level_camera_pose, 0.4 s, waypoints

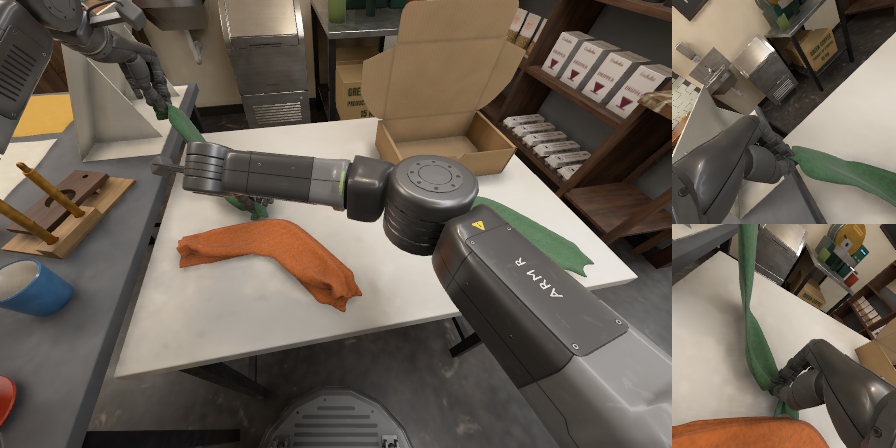R -192 433 410, -5 100 5, 14 -5 99, 0, tips 14 35 125, 21 50 125, 5 50 125, -12 47 122, -28 49 110. L -365 260 537, 0 100 5, -1 5 -100, 0, tips 15 -37 125, 22 -52 126, 3 -51 126, -13 -47 122, -28 -49 109. Base. Head 0 43. Camera 424, 0 78 62, 100 0 0
R452608353495600505514495599000t500500500i500500500m500500500r500500500l500500500 L409565384500600505499505400000t500500500i500500500m500500500r500500500l500500500 B500500500 E500500

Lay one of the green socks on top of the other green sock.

R452596354496600505514496599000t505535483i499480490m500490495 L409565384500600504500504400000t504465483i497522490m501510495
